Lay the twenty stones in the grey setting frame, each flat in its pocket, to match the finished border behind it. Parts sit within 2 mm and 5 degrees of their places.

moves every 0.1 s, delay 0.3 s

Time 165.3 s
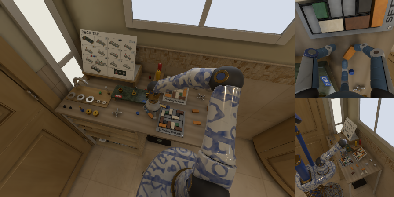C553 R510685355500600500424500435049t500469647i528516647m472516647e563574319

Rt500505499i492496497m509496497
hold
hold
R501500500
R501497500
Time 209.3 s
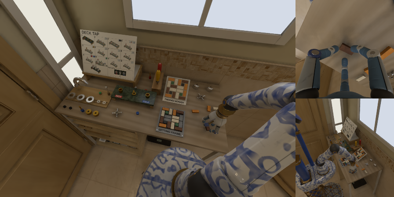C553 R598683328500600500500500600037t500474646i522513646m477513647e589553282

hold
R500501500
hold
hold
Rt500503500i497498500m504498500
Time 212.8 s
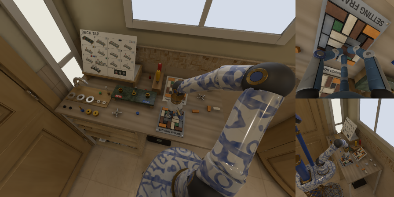C553 R540678349500600501404500528014t500486644i515507646m487505646e573558301

hold
R500500500
hold
hold
hold
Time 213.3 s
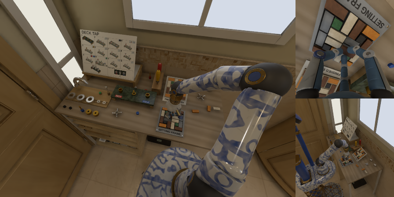C553 R539679349499600501403499523014t500486644i515507646m487505646e573559303

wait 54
R500503501500500498500
R499507502499500496500
R499508502
R499507501
R500506499500499499500
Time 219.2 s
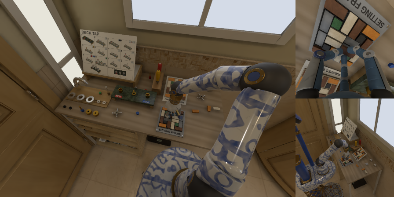C553 R539680349501600501403501523014t500486644i515507646m487505646e571560304

R500505499
R500504500500500500500
hold
R501503499
hold
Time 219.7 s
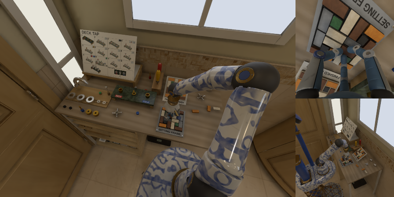C553 R538683350504600500403504522013t500486644i516507646m488504644e570561306

Rm504501499
Rt500497501i496501498m500503500
Rt500491502i502504500m494507502
Rt500487502i506506500m490509502
R500502500i507506501m489510504
Rt500493501m487510504
Rt500495501i502502500m486510504
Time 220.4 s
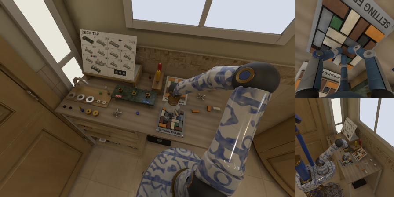C553 R539683350503600500403503522018t500482645i517509646m488505643e570561306

Rm485511505
Rt500497501m484512506
R500501501t500498501m483512506
R500499501m482513506
R501497502t500501500m481513506
R505495502m482511506
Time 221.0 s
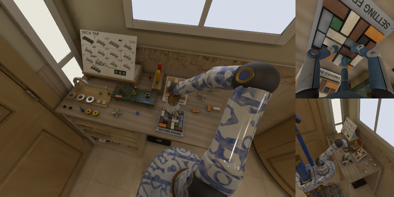C553 R539683350504600500403504522032t500472646i523514646m484509643e570561306

R516495503m486508504
R529495505t500501500m493503502
R542496507t500501500m506495499
R550498509500499501500m512492497e530506488
R553499510m512492497e532509487
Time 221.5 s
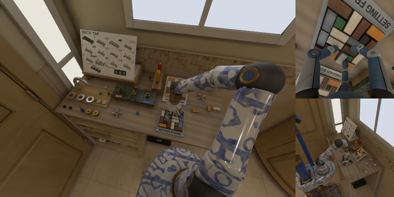C553 R542681350503600500403503522047t500472647i523514646m466522649e572560304

R555500509
R554500509500499500500
R554500509
R554500510
R554500510500499500500
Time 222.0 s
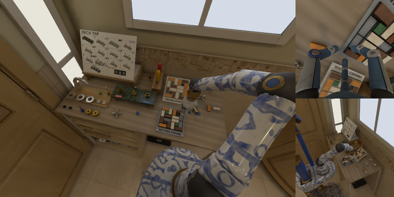C553 R567680354502600500402502521039t500473647i523514646m475515647e587563298

R554500509500499501500
R554500509
R554500510501500500500e520521495
R553500510501499500500
R548501508
